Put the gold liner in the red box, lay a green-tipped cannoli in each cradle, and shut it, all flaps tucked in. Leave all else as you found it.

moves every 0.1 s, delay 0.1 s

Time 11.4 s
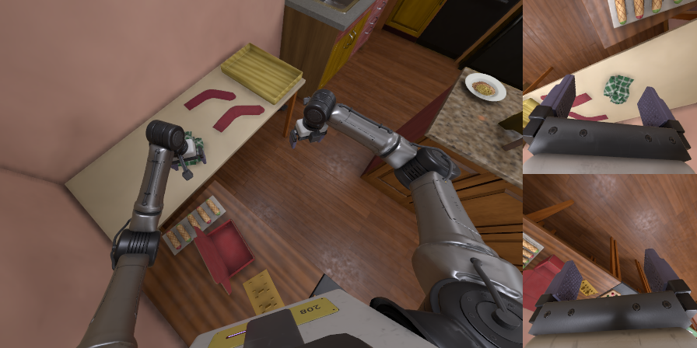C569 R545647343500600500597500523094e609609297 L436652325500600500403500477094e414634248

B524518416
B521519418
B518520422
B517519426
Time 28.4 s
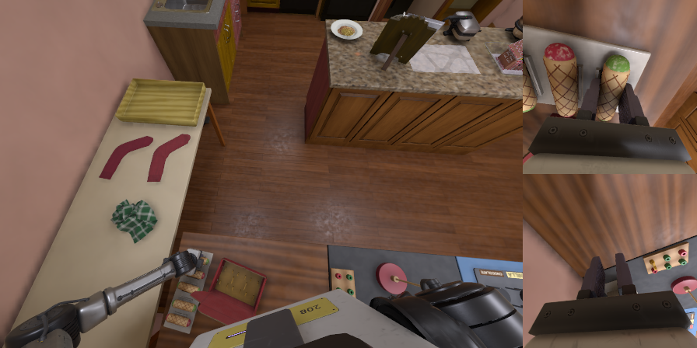C569 R525679163497600501537500593020e599650196 L421733229500600500523500597029e375627198

hold
hold
L500489500
L502477501500502500500
L508469505500510500500
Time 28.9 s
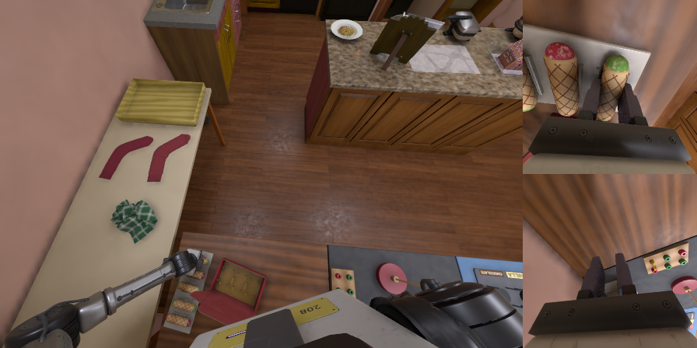C569 R525679163497600501537500593020e599650196 L421732229500600500523500597028e374626198

L518468508500520500500
L528468508500526500500
L534468505500528500500
L538470501500528499500
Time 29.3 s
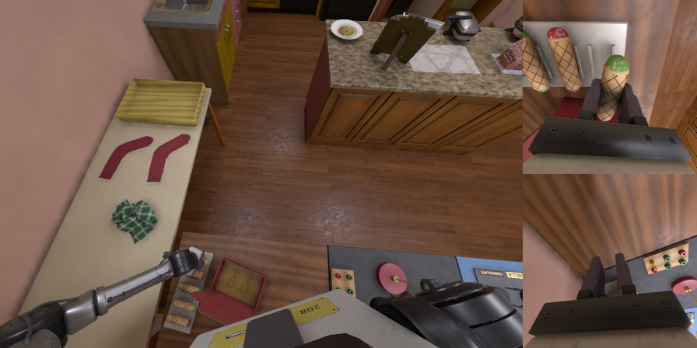C569 R525679163497600501537500593020e599650196 L426720231499600500541500591028e371622201

L540473497500528500500
L541477492500528500500
L543482487499528500500
L543487482499528500500
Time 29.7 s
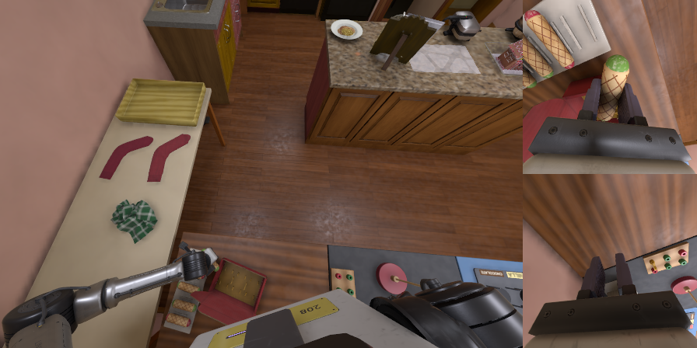C569 R525679163497600501537500593020e599650196 L444707229500600500577500563028e374624208

L544492479500528500500e524520523
L544497474500528500500
L543502470500529500500
L543509466499528499500
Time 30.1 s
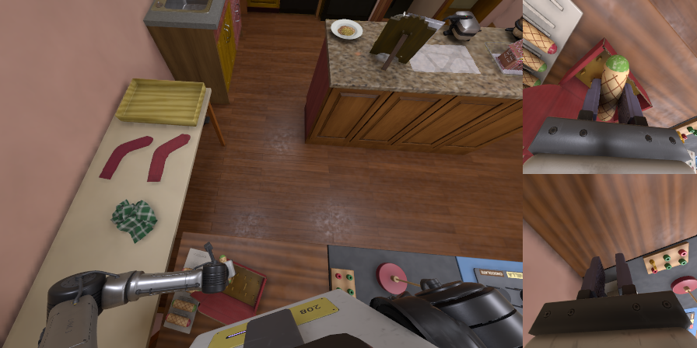C569 R530678166497600501535500594020e604650200 L466702223499600500596500529028e389631218

L541515464499528499500
L537520464500527500500
L532523465500526500500
L523522473500521500500
